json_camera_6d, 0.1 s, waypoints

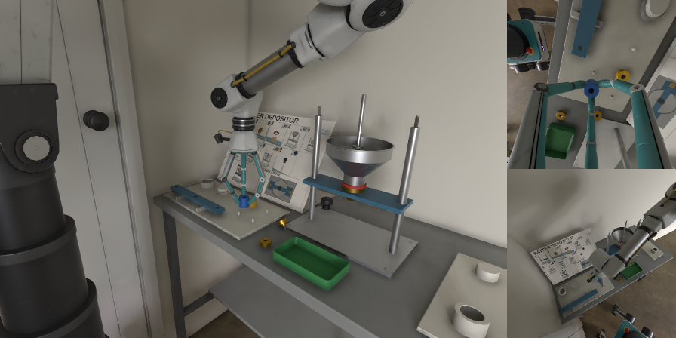R -27 87 822, -1 95 32, 84 -17 51, 25, tips 0 -19 198, 16 9 199, -17 9 199. Base. Camera 402, 0 -95 -32
{"arm": {"position": [-0.027, 0.087, 0.822], "rotation": [-0.539, -0.276, 0.796, 0.842, -0.168, 0.512], "gripper": 0.025, "thumb": [0.000, -0.019, 0.198], "index": [0.016, 0.009, 0.199], "middle": [-0.017, 0.009, 0.199]}, "base": [0.000, 0.000, 0.000]}

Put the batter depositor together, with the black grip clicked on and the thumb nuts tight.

{"arm": {"position": [-0.011, 0.054, 0.804], "rotation": [-0.539, -0.264, 0.800, 0.842, -0.172, 0.511], "gripper": 0.010, "thumb": [0.000, -0.011, 0.196], "index": [0.005, 0.003, 0.195], "middle": [-0.004, 0.002, 0.194]}, "base": [0.000, 0.000, 0.000]}
